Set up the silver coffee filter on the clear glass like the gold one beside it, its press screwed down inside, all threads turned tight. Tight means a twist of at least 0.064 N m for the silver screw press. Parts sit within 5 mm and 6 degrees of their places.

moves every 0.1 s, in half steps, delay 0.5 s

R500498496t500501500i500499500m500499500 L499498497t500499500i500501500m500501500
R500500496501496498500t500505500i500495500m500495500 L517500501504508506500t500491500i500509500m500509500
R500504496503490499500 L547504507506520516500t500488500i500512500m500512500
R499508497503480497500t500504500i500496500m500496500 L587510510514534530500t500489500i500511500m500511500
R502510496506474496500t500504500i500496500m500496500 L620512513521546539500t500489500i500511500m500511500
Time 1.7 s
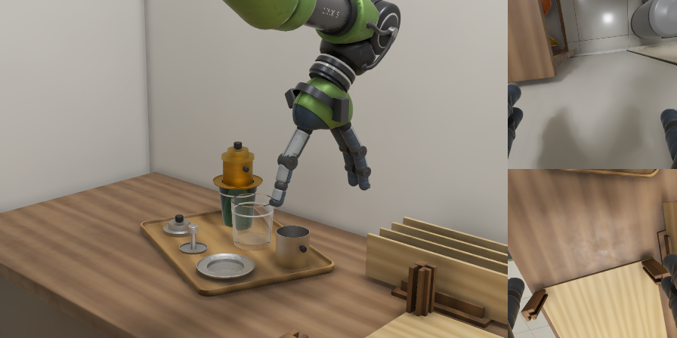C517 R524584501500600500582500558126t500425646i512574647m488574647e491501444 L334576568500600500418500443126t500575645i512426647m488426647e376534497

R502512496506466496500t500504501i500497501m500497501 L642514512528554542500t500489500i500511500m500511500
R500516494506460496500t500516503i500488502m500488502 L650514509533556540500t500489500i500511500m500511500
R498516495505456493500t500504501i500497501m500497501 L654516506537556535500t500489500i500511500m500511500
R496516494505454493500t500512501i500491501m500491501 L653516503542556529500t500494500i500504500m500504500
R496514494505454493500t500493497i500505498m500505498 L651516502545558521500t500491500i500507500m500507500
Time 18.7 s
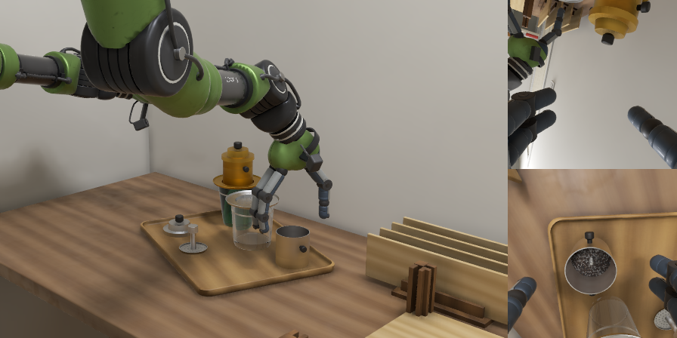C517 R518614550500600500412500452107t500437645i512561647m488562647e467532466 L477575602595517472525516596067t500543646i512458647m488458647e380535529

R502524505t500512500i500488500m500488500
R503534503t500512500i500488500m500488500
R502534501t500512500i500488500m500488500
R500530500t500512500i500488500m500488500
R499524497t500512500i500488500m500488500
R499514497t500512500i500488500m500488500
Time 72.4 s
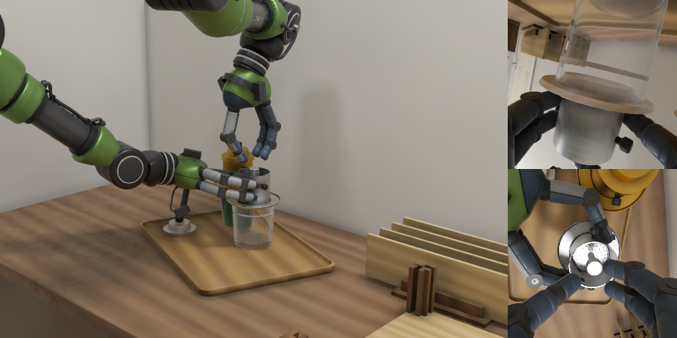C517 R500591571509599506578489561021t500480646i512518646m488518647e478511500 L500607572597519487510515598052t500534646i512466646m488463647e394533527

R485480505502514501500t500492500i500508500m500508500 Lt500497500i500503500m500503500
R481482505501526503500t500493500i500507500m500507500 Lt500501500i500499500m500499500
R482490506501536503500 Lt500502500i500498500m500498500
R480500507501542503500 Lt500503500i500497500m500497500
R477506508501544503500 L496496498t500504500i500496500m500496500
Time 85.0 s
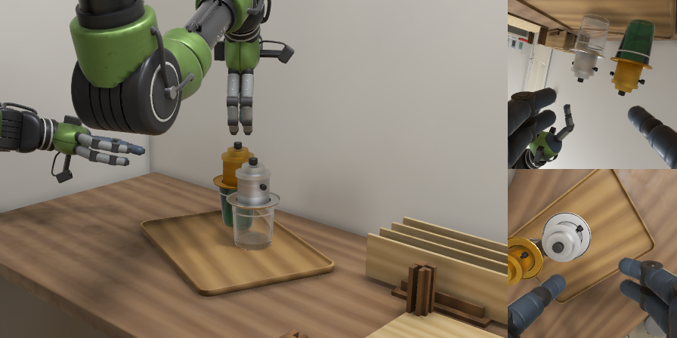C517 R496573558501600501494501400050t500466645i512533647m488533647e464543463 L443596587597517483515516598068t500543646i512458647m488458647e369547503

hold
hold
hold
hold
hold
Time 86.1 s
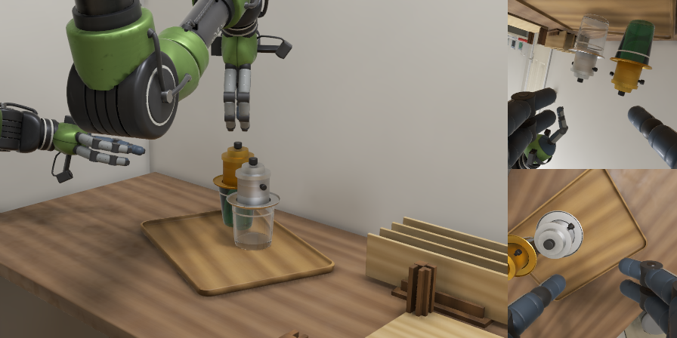C517 R495571555500600500494500400050t500466645i512533647m488533647e464544462 L443596587597517483515516598068t500543646i512458647m488458647e369547503

done
